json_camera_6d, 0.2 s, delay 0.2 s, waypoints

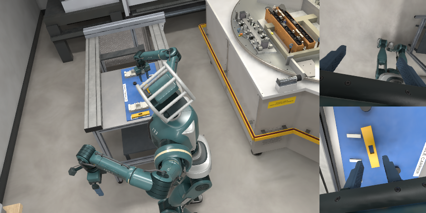R -115 -209 2199, 14 67 73, -90 40 -19, 42. L -253 323 1274, 13 67 73, -7 -73 68, 110. Base. Camera 1560, -14 -67 -73
{"right": {"position": [-0.115, -0.209, 2.199], "rotation": [0.418, 0.623, -0.661, -0.897, 0.398, -0.192], "gripper": 0.042}, "left": {"position": [-0.253, 0.323, 1.274], "rotation": [-0.989, 0.141, 0.053, -0.068, -0.730, 0.680], "gripper": 0.110}, "base": [0.000, 0.000, 0.000]}

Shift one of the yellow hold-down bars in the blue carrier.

{"right": {"position": [-0.115, -0.208, 2.200], "rotation": [0.417, 0.624, -0.661, -0.898, 0.397, -0.191], "gripper": 0.042}, "left": {"position": [-0.254, 0.323, 1.275], "rotation": [-0.988, 0.142, 0.053, -0.068, -0.730, 0.681], "gripper": 0.110}, "base": [-0.002, 0.003, -0.006]}
